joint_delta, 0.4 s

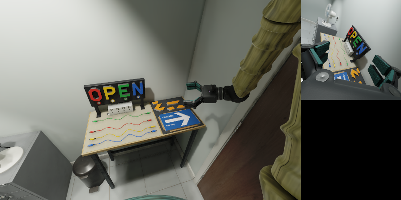R joints 151 8 -29 127 87 -80 6, 627 -276 382, 48 82 -30, 87 -40 30, 112. Torso joints 757. Camera 135 -12 756, 78 -11 -62, -14 -99 0

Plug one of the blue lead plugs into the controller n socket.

R416525568429279356583460 T501
